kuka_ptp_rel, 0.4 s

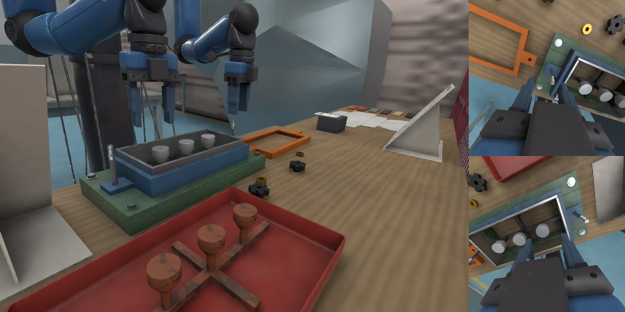R joints -13 -12 122 0 -110 29, 347 -156 166, 0 0 -100, -28 -96 0, 56. L joints -19 -6 115 0 -109 25, 371 116 160, -1 0 -100, 11 -99 0, 50. Torso joints 816. Base. Camera 754 -464 279, -52 78 -36, 82 57 5

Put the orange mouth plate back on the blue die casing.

R: PTP_REL {A1 -12.91, A2 4.61, A3 -5.41, A4 -0.16, A5 0.80, A6 29.65}
L: PTP_REL {A1 15.66, A2 -1.80, A3 -2.54, A4 -0.14, A5 4.39, A6 0.50}
L: GRIP(55.7)
